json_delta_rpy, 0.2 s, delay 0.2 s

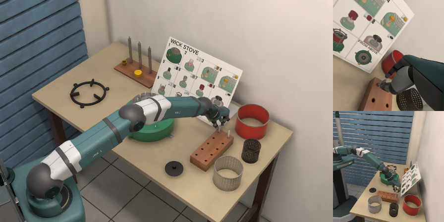R 842 103 95, 6 1 -100, 99 11 6, 7, tips 16 31 124, 15 63 126, 7 43 74. Base. Camera -6 -870 1427, 36 61 -70, 86 -51 0

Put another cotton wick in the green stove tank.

{"arm": {"grip": 0.01, "thumb": {"thumb_x": -1.1, "thumb_y": 3.9, "thumb_z": -0.1}, "index": {"index_x": 0.1, "index_y": -6.4, "index_z": 0.0}}}
